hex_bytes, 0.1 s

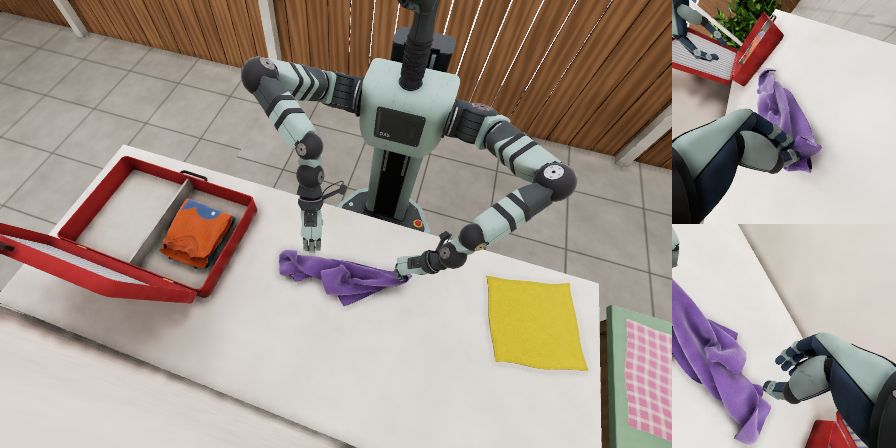R -55 888 438, 1 100 0, -4 0 -100, 26, tips 13 20 105, 18 59 105, 4 59 105, -11 59 102. L 204 1008 392, 0 100 0, 99 0 -11, 0, tips 12 -29 105, 18 -41 105, 3 -40 106, -11 -38 103. Base. Camera 1082, 0 87 48, 100 0 0

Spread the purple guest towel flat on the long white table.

82A8328498028007C799D7FF7DB800800826800800826800800827800800800800800800800FF8800800800800800800800800800800800800800800800
